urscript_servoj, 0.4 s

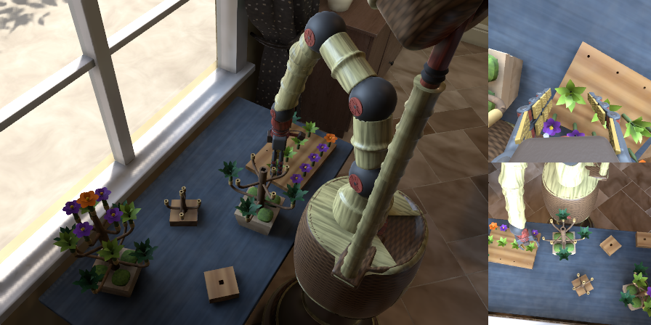R joints 26 21 41 103 1 15 -56, 426 -195 93, -1 1 -100, 48 -88 -1, 80. Torso joints 252. Base. Camera -83 839 1390, 36 -56 -75, -82 -56 3
servoj([0.4616, 0.3587, 0.7193, 1.8057, 0.0167, 0.2676, -0.9801])
rq_move(101)
set_torso([0.252])
set_base([0.000, 0.000, 0.0000])

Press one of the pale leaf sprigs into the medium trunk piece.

servoj([0.4615, 0.3693, 0.7274, 1.8003, 0.0177, 0.2486, -0.9811])
